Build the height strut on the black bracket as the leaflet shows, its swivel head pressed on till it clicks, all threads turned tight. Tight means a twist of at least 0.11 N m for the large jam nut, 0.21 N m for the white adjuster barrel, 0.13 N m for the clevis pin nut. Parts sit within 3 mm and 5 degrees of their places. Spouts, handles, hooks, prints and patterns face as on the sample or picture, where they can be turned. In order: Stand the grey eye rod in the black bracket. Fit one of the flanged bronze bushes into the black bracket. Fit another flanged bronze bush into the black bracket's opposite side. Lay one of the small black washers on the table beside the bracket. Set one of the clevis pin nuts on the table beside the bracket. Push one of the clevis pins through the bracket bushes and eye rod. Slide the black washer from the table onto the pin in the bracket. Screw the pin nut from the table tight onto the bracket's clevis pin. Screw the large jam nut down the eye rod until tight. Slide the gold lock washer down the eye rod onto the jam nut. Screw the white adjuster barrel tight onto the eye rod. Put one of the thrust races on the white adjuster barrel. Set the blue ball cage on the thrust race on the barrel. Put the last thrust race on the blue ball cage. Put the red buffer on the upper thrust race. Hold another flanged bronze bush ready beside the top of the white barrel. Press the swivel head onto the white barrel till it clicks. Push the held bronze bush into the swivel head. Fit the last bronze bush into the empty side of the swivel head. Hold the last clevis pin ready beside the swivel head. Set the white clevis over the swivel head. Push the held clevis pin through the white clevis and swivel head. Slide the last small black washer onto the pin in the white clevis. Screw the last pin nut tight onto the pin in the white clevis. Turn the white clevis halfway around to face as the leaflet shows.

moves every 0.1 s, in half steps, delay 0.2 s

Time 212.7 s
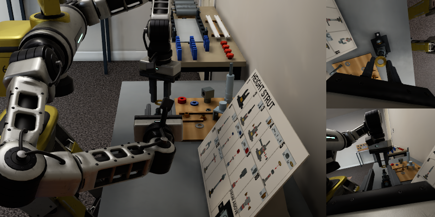C528 R497615475499500600600500501037e440597381 L498630511500600500413500549033e497558582

hold
L499500496
L495502493
L494506490
L493510488
L495512491
L499514496
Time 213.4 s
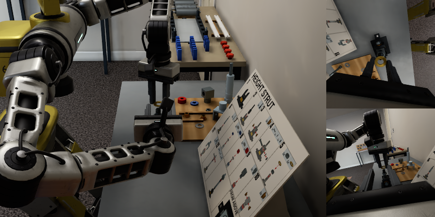C528 R497615475499500600600500501037e440597381 L498630510500600500413500549033e497558580

L500514500
L500512500
L500508500
L500506500
L500504500
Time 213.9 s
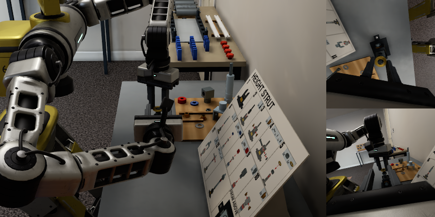C528 R497615475499500600600500501037e440597381 L497634509500600500413500549033e498560579

L500502500
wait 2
L500502500
L500504500
L500508500
L500512500
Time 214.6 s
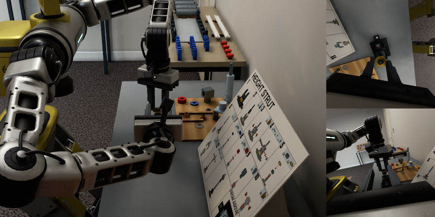C528 R497615475499500600600500501037e440597381 L497635509500600500413500549033e498561579

L500512500
L500512500
L500508500
L500506500
hold
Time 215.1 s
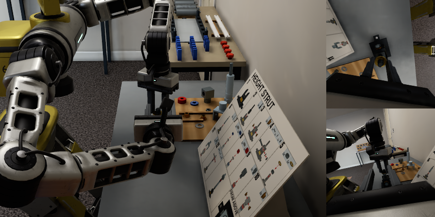C528 R497615475499500600600500501037e440597381 L497637509500600500413500549033e498562578

hold
L500500500
hold
hold
hold
L500500500500500500510
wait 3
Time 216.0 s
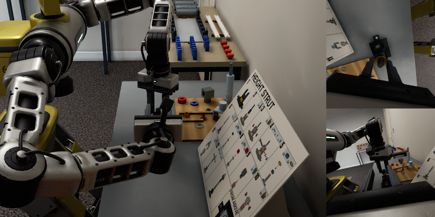C528 R497615475499500600600500501037e440597381 L497638509500600500413500549043e499563578

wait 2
L500490500
L500480500
L503474501500498500500
L505472507500494500500
L518474519500484500500
